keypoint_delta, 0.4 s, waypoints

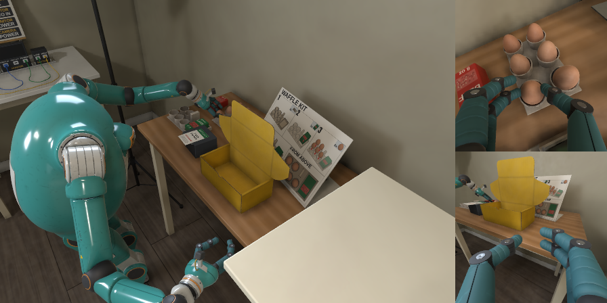R -20 805 576, 47 12 87, 88 -9 -46, 28, tips 0 -23 145, 12 22 147, -12 22 147. L -44 864 1395, 65 71 26, 17 20 -97, 33, tips 0 23 145, 12 -32 147, -12 -22 147. Base. Camera 916, 0 62 78, 100 0 0

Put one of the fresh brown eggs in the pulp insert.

R500500501497500501505499497t500500500i500500500m500500500 L490450502497498513502504485t500492497i500500500m500515495 B500500500
